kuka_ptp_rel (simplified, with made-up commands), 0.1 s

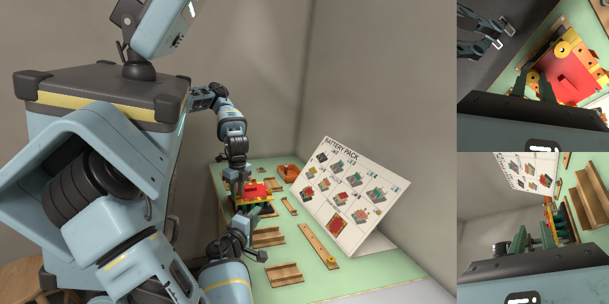R joints 49 31 -98 115 -66 -41 13, 326 70 132, 60 80 0, 0 0 -100, 28. L joints 101 59 -122 136 -114 68 -151, 281 249 96, 0 0 -100, 80 60 0, 25. Torso joints 501. Base. Camera 183 -563 633, 7 91 -40, 100 -8 0

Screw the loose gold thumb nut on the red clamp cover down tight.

L: PTP_REL {A1 -0.01, A2 -0.02, A3 0.02, A4 -0.03, A5 0.04, A6 -0.04, A7 -0.09}
L: GRIP(39.7)
